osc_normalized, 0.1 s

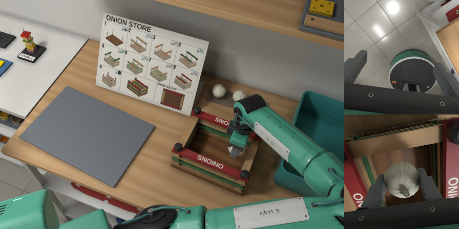R 286 -612 123, -1 1 -100, -66 75 1, 52. L 645 251 212, 0 0 -100, 0 -100 0, 110. Base. Camera -114 -180 1060, 52 -25 -81, -40 -91 2

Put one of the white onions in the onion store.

[0.003, 0.001, -0.103, 0.000, 0.000, 0.000, 0.11, 0.000, 0.000, 0.000, 0.000, 0.000, 0.000, -1.00, 0.000, 0.000, 0.000]
